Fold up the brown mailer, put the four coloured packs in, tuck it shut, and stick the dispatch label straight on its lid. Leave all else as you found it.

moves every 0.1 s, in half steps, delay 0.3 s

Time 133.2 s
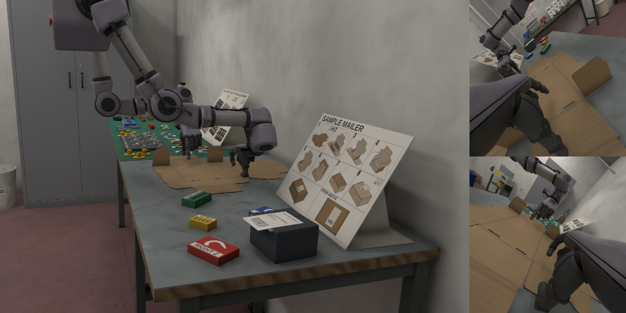C513 R506596604488594532467466588033t515513611i524580612m505544575r489540566l473538560e448535554 L455596662503600491465509593072t515512623i526395624m505457575r489460566l473462559e378546654

hold
Lm500500501
Lm500498515r500501507l500501502
Li500499500m500484536r500495531l501502519
Lm500453546r498464552l498484542
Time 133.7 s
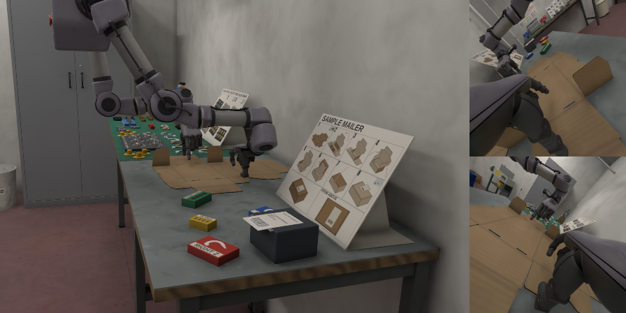C513 R506596604488594532467466588033t515513611i524580612m505544575r489540566l473538560e448535554 L456596662503600491465509593072t515512623i526395624m505457575r489460566l473462559e378545654

Lm500443532r495436544l490449543
Lm500462512r495442520l487438522
Lm500480500r498473502
Lm500491499r499490498l496481494
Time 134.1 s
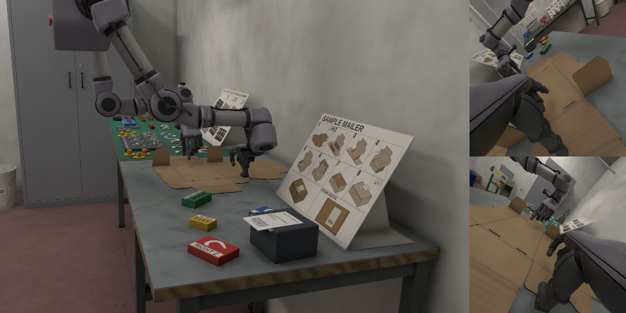C513 R506596604488594532467466588033t515513611i524580612m505544575r489540566l473538560e448535554 L456596662503600491465509593087t515512623i526394624m505426621r488441614l472456595e378545654

Ll499493497
R504508501 L502516498506500503500m500498500
R510518502500498500500 L505538497512498504500
R512522500 L505542495514498504500r500499500
